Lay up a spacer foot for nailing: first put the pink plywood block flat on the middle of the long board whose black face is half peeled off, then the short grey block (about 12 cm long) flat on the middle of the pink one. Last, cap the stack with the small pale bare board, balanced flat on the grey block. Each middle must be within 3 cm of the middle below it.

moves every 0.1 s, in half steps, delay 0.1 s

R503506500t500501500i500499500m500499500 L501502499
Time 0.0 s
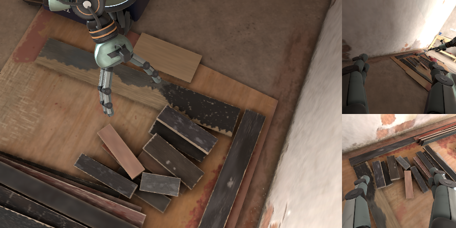C570 R489694333536573442423488437126t500425646i512574647m488574647e393632372 L563692503523507403409468476126t500575645i512426647m488426647e484647575

R496514490499498501500t500509500i500491500m500491500
R487528479499496501500t500512500i500488500m500488500
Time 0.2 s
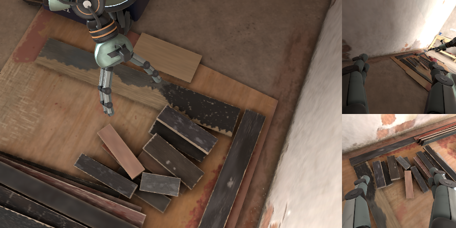C570 R489694333536573442424488437126t500426646i512573647m488573647e393632372 L563692503523507403408468476126t500575645i512426647m488426647e484647575

R475548463500492503500t500511500i500489500m500489500
R465562450500490503500t500508499i500490499m500490499
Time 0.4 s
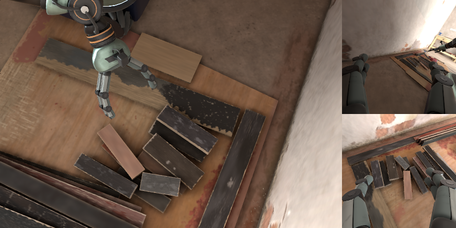C570 R487697330537573442425487435112t500435646i512564647m488564647e392631371 L563692503523507403408468476126t500575645i512426647m488426647e484647575

R457566444500488503500t500507500i500489500m500489500
R457562447500488500500t500506500i500489500m500489500
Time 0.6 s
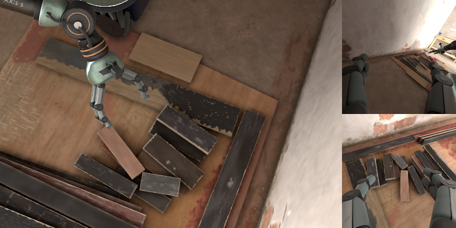C570 R483703325539573444428486432101t500440646i512558647m488558647e391628370 L563692503523507403408468476126t500575645i512426647m488426647e484647575

R464554454500490500500t500506500i500488500m500488500
R471544462500494500500t500507500i500490500m500490500
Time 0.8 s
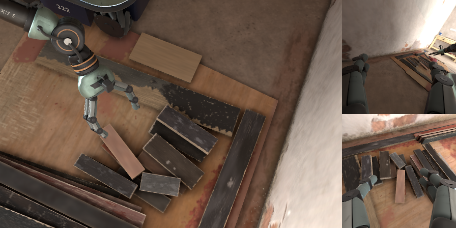C570 R478708320541573446431486429091t500443646i512551647m488551647e390626369 L563692503523507403408468476126t500575645i512426647m488426647e484647575

R480530474500496500500t500508500i500496500m500496500
Rt500508500i500497500m500497500
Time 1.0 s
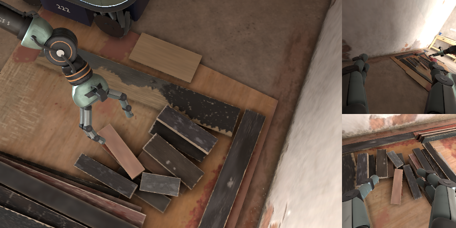C570 R475712317542573446432487428081t500447646i512545647m488545647e390626369 L563692503523507403408468476126t500575645i512426647m488426647e484647575

Rt500499500i500499500m500499500
Rt500503500i500493499m500493499
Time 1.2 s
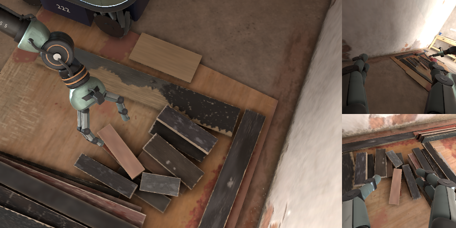C570 R474712316543573447433487427075t500452646i512544647m488544647e390626369 L563692503523507403408468476126t500575645i512426647m488426647e484647575

Rt500502500i500499500m500499500
Rt500505500
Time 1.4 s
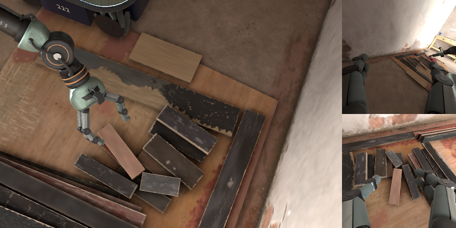C570 R474712316543573447433486427072t500452646i512541646m488541646e390626369 L563692503523507403408468476126t500575645i512426647m488426647e484647575

Rt500506500i500498500m500498500
R504512496t500503500i500501500m500501500
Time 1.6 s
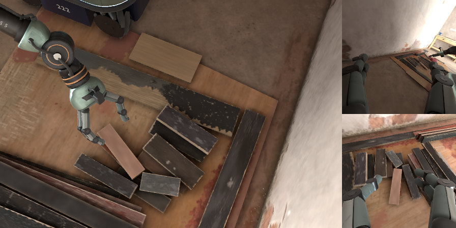C570 R474712316543573447433486427071t500454646i512542647m488542647e390626369 L563692503523507403408468476126t500575645i512426647m488426647e484647575

hold
hold
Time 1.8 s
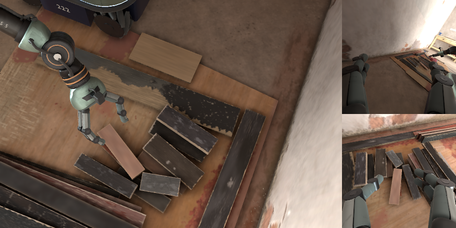C570 R474713316543573447433487427068t500456646i512542647m488542647e390627369 L563692503523507403408468476126t500575645i512426647m488426647e484647575

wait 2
R503514497e494486489 L499508499e499502507
R503526497e494498489 L499520499e499514507
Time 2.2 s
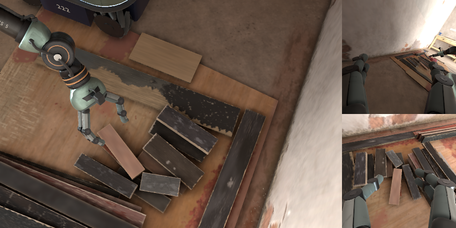C570 R474713316543573447433486427069t500456646i512542647m488542647e390627369 L563692503523507403408468476126t500575645i512426647m488426647e484647575

R503540497e494512489 L501536499e499528507
R504552496e494524491 L501546499e500538503
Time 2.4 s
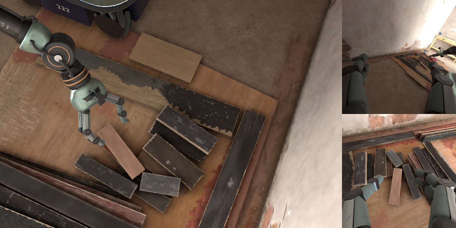C570 R474715316543573447433486427069t500456646i512542647m488542647e390628369 L563693503523507403408468476126t500575645i512426647m488426647e484649575

R503562497e496538499 L501556499e500546497
R503562497e494536497 L500556497e500546497
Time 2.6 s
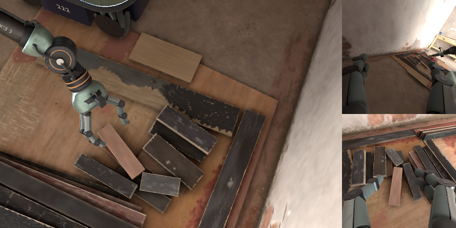C570 R474719316543573447433486427069t500456646i512542647m488542647e390633370 L563698503523507403408468476126t500575645i512426647m488426647e484653575

R503554497e493526490 L500548497e499542504
R501552496e493524487 L500548500e497542506
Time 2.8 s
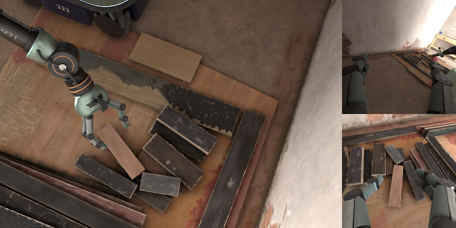C570 R474725316543573447433486427069t500456646i512542647m488542647e391639371 L563704503523507403408468476126t500575645i512426647m488426647e484658574

R501552496e493524487 L500548500e499542504
R503550497e493522487 L501546499e499540504
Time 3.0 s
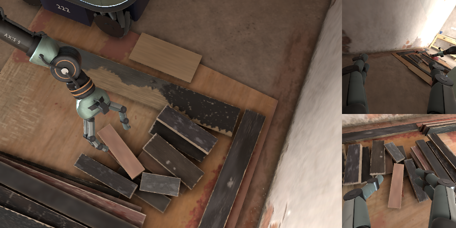C570 R474730316543573447433486427069t500456646i512542647m488542647e391644371 L563709503523507403408468476126t500575645i512426647m488426647e484663574

R503550497e493524487 L500544497e499540504
R501552499e493524487 L500546500e499542504
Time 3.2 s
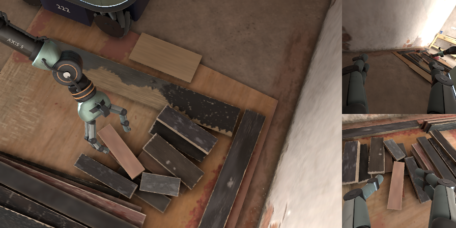C570 R474734316543573447433486427069t500456646i512542647m488542647e391648371 L563713503523507403408468476126t500575645i512426647m488426647e484668574

R503550497e493522487 L500546500e499540504
R503550497e493524487 L500546500e500542503
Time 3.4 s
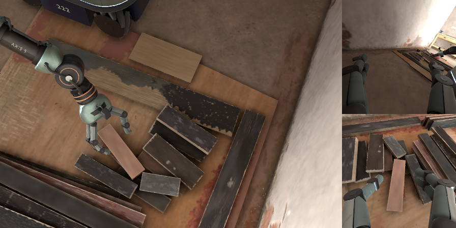C570 R474739316543573447433486427069t500456646i512542647m488542647e391653371 L563718503523507403408468476126t500575645i512426647m488426647e484672574

R503546497e494518483 L500542497e499540507
R501536499e492506474 L501530499e497532511
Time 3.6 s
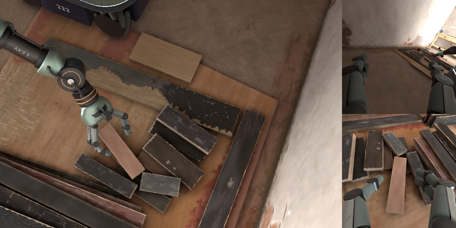C570 R475744316543573447433486427069t500456646i512542647m488542647e391658371 L563723503523507403408468476126t500575645i512426647m488426647e484677574

R503520497 L501516499
hold
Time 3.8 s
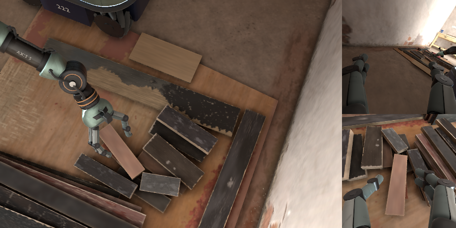C570 R474747316543573447433486427069t500456646i512542647m488542647e390661370 L563726503523507403409468476126t500575645i512426647m488426647e484681575

L499502499
hold
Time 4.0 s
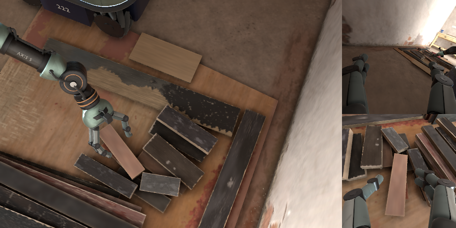C570 R474747316543573446433486427069t500456646i512542647m488542647e390661369 L563726503523507403408468476126t500575645i512426647m488426647e484681575

hold
R504522490
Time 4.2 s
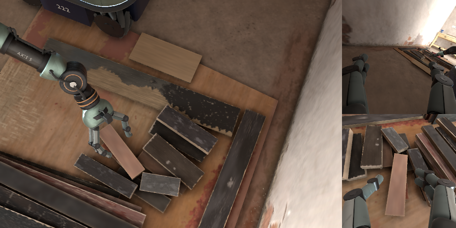C570 R474747316543573447433486427069t500456646i512542647m488542647e390661369 L563726503523507403408468476126t500575645i512426647m488426647e484681575

R509538483503500500500
R509552483
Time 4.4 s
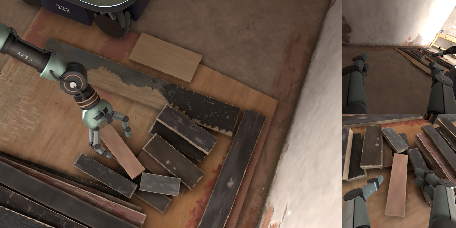C570 R475748315543573447433486427069t500456646i512542647m488542647e391662370 L563726503523507403408468476126t500575645i512426647m488426647e484681575

R507554487
R504548493
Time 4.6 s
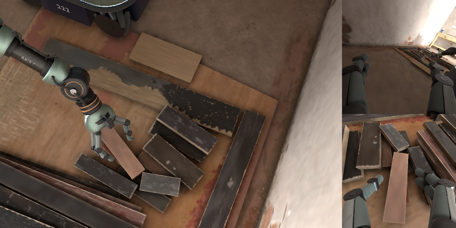C570 R475753314543573447433487427069t500456646i512542647m488542647e393667373 L563726503523507403408468476126t500575645i512426647m488426647e484681575

R501536496
R501522499
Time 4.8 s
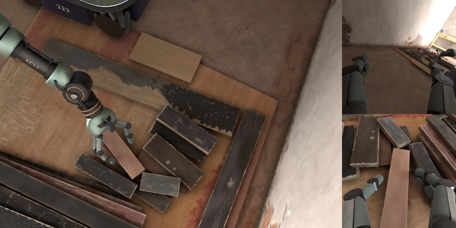C570 R476757313543573447433487427069t500456646i512542647m488542647e395671376 L563726503523507403408468476126t500575645i512426647m488426647e484681575

hold
hold
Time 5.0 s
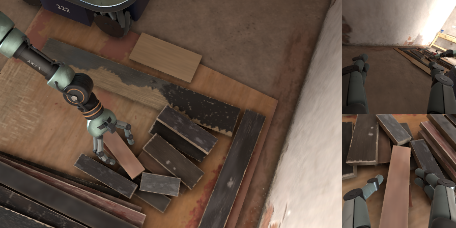C570 R476759313543573447433487427069t500456646i512542647m488542647e396673377 L563726503523507403408468476126t500575645i512426647m488426647e484681575

hold
Rt500508500i500492500m500492500
Rt500512500i500488500m500488500
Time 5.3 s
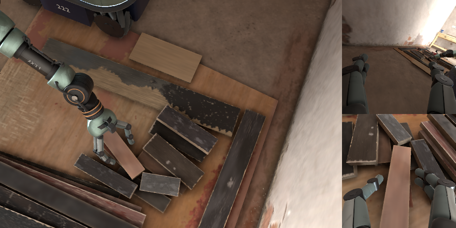C570 R476759313543573447433487427069t500457646i512542647m488542647e396673377 L563726503523507403408468476126t500575645i512426647m488426647e484681575

Rt500512500i500488500m500488500
Rt500512500i500488500m500488500
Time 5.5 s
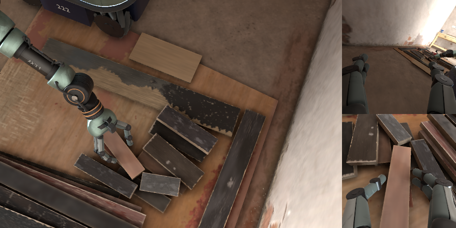C570 R476759314543573447433487427053t500465646i512535647m488535647e396673377 L563726503523507403408468476126t500575645i512426647m488426647e484681575

Rt500504499i500497500m500497500
Rt500510497i500494498m500493498
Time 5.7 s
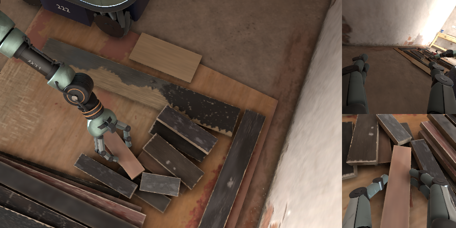C570 R476759314543573447433487427043t500469646i512529647m488531647e396673377 L563726503523507403408468476126t500575645i512426647m488426647e484681575

Rt500517494i500490497m500486496
Rt500521493i500486496m500482495
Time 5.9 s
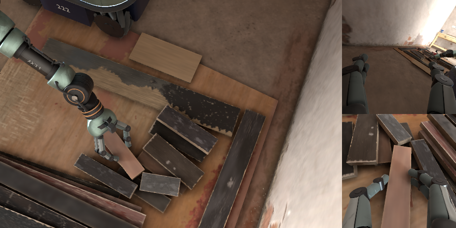C570 R476759314543573447433487427039t500472645i512525645m488532647e396673377 L563726503523507403408468476126t500575645i512426647m488426647e484681575

R501494496m500481495
R501472496t500520494i500491498m500475494
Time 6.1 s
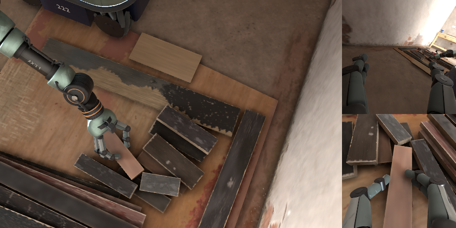C570 R476759314543573447433487427034t500474644i512518644m488533647e396673377 L563726503523507403408468476126t500575645i512426647m488426647e484681575

R508454514500494500500m500473493
R521448547499484501500i500496499
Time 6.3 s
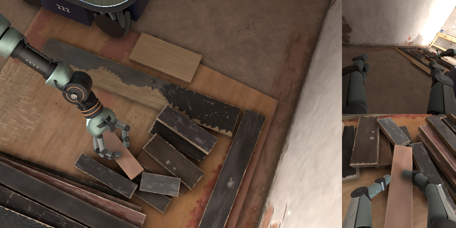C570 R476755313543573447433487427031t500475644i512513643m488534647e395670375 L563726503523507403408468476126t500575645i512426647m488426647e484681575

R529456575499474504500t500516495i500499500m500474494
R532472595500470503500t500515496i500501501m500477495
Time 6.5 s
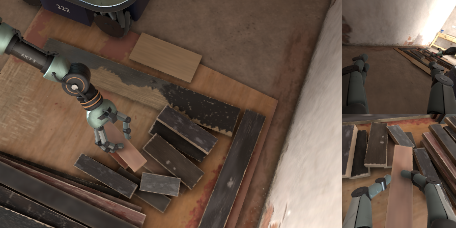C570 R478749320546573450438486423030t500476644i512511642m488534647e391665372 L563726503523507403408468476126t500575645i512426647m488426647e484681575

R529488606501468501500t500514496i500502501m500478495
R524498611501470501500t500512496i500503501
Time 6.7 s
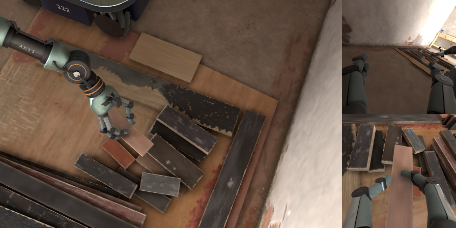C570 R481746331551574455447486416031t500476645i512512643m488534647e389662372 L563726503523507403408468476126t500575645i512426647m488426647e484681575

R520504609501472501500t500511497i500503501m500479496
R516508610501472499500t500510497i500503501m500480496
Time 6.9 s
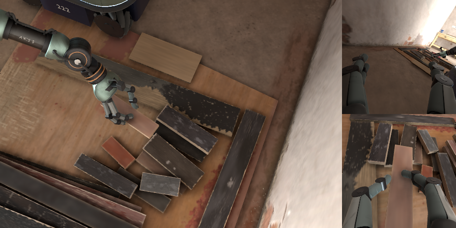C570 R483745342555574461456486411031t500475645i512513643m488534647e386663375 L563726503523507403408468476126t500575645i512426647m488426647e484681575

R512516609503474497500m500479495
R508524605503476497500t500510497
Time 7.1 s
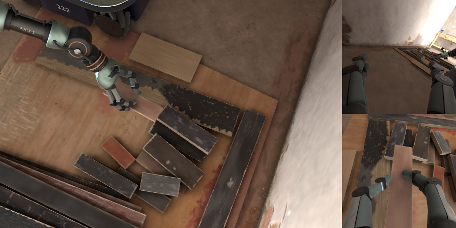C570 R485745354559574467465486407033t500475645i512515644m488534647e383665382 L563726503523507403408468476126t500575645i512426647m488426647e484681575

R505534585501480499500i500501500m500478495
R502544565501486499500
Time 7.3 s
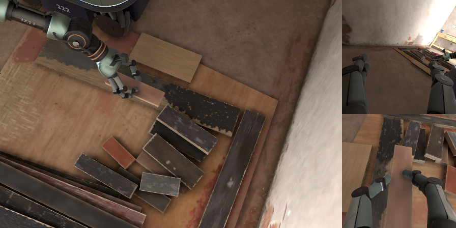C570 R485748365562573472473487405033t500474645i512515644m488534647e381669391 L563726503523507403408468476126t500575645i512426647m488426647e484681575

R501548538501492499500
R501546516
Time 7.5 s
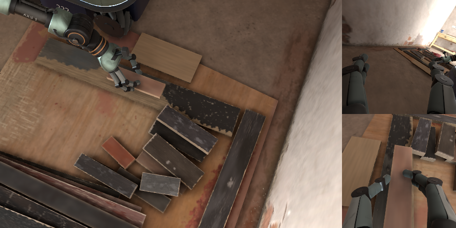C570 R486752371563573475476487404034t500474645i512516644m488533647e381672400 L563726503523507403408468476126t500575645i512426647m488426647e484681575

R501536501
R501520499501500501500t500513497
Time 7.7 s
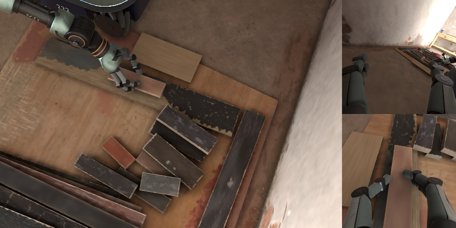C570 R486757372564573475477487403034t500474645i512516644m488533647e384676405 L563726503523507403408468476126t500575645i512426647m488426647e484681575

hold
hold
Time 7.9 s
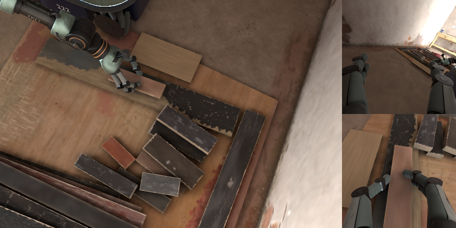C570 R486757372564573476477488403034t500474645i512516644m488533647e384676405 L563726503523507403408468476126t500575645i512426647m488426647e484681575

hold
R499506499499500501500t500511496m500482495
R497508500494502503500
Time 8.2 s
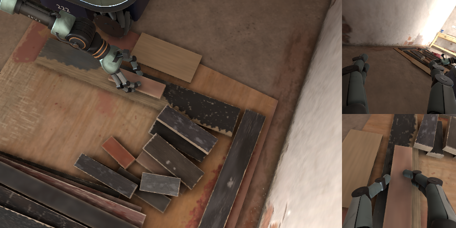C570 R486757372564573476477488403034t500474646i512516644m488533647e384676405 L563726503523507403408468476126t500575645i512426647m488426647e484681575

R497512500494502503500
R499516501t500511497m500480495
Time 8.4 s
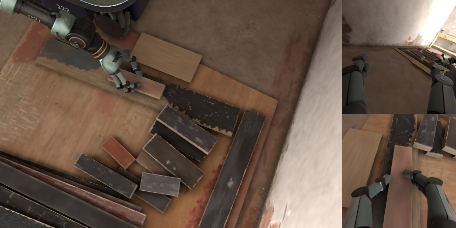C570 R485758372563573473477485404034t500473645i512516644m488533647e384677407 L563726503523507403408468476126t500575645i512426647m488426647e484681575

R500516500t500514496i500499500m500479495
R500516500t500515496i500498500m500478495
